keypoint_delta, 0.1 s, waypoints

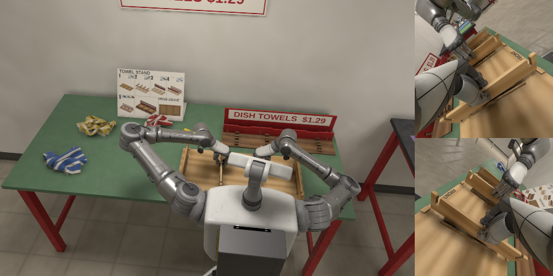R 291 1278 1102, 0 100 0, -99 0 11, 3, tips 17 40 134, 25 59 136, 7 59 136, -11 58 131. L 92 1278 1120, 0 100 0, -100 0 10, 3, tips 17 -40 134, 25 -59 135, 7 -59 136, -11 -58 131. Base. Camera 1363, 1 70 72, 100 -1 0

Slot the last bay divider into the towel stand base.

R500499500494499500503499499t502515495i499492497m499497498r500497500 L500500500504499499495499500t502484495i499508497m499503499r500503499 B499499500
